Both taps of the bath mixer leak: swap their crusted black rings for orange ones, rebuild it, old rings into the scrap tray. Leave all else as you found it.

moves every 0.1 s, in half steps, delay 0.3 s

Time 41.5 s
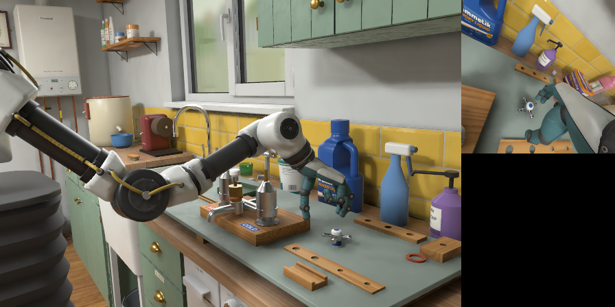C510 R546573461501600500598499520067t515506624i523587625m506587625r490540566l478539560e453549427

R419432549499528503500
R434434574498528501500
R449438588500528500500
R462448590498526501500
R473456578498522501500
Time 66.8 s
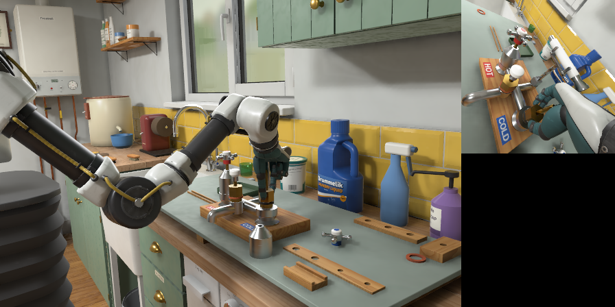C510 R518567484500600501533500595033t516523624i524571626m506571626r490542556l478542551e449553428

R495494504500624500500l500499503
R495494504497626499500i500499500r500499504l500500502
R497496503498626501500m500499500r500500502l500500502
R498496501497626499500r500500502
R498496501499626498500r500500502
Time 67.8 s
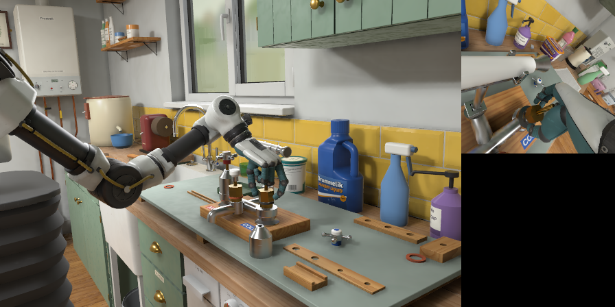C510 R518567484500600500583501445043t515518624i524576626m506575625r490540565l478539558e433550456

R497494499500544500500
hold
hold
hold
hold
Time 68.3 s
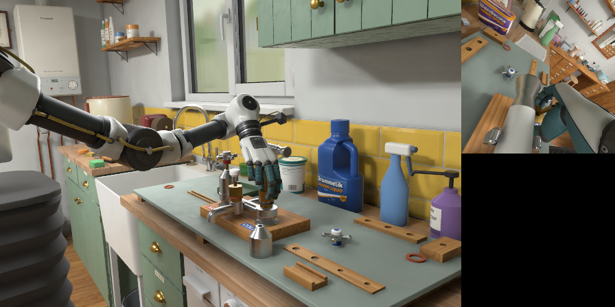C510 R519567484500600499532500405043t515518624i524576626m506575625r490540566l479539559e444532464

R496498501500500500500
hold
R496496501
R496496501
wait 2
Rt500507500i500494500m500495500
Rt500510500
Rt500509500i500494500m500495500
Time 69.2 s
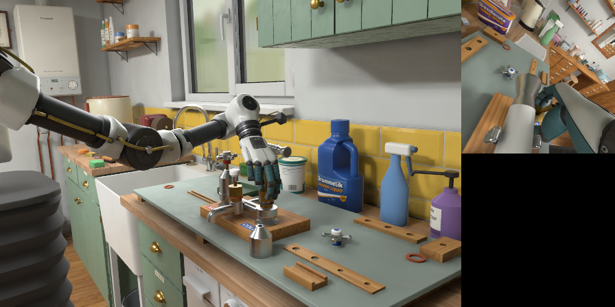C510 R518567484500600500532500405043t515518624i524576626m506575625r490540566l479539559e444532464

Rt500498500i500494500m500495500
Rt500504499i500497499m500497499
Rt501513497i499494498m500493497r500501498l500500498
Rt502522494i499493497m500492496r500500497
R496496501t502518496i499495499m500494498l501500497
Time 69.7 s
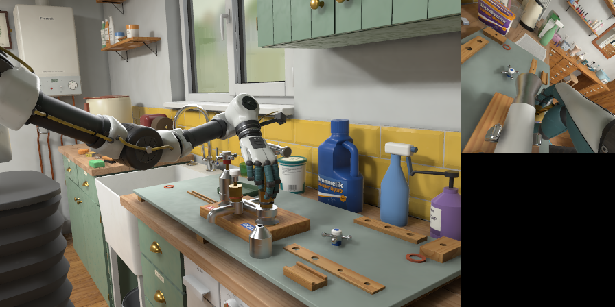C510 R518567484500600500532500405033t515522625i524568626m506570626r490540566l479539559e444532464

R496496501500492500500i499494499m500494498r500500497
R497496499500458500500i499493499m500493498r500500497l501500498
R497496499500422500500r500500497l500500498
R497496499501394497500i499492498r500500497l500500498
R498496501499382498500t502519495i499491498m500491497l500500498
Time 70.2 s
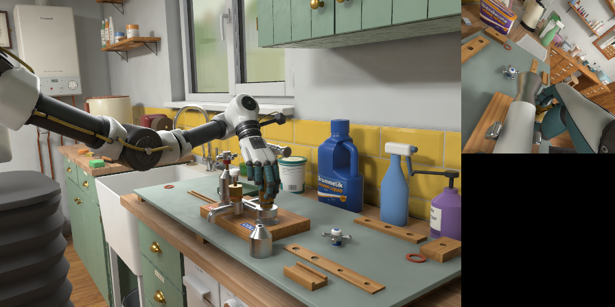C510 R518567484500600500535500406029t515524624i524568625m506569625r491540562l480539556e444532464

R498496501499376498500t502521494i499490497m500490497r499501497l500501498
R498496501500372500500t502523493l500501498
R498496501500372500500i498490497
R498496501500372500500r500501499l500501499
R498496501499374498500
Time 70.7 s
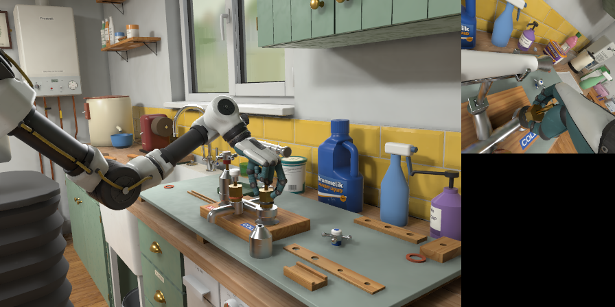C510 R518567484500600500595500469029t515524624i524567625m506568625r490540558l479540553e433551456

R498496501500378500500
R498496501500378500500t501523493r500502499l500501499
R498496501501374502500
R498496501503402501500
R496496501503446501500
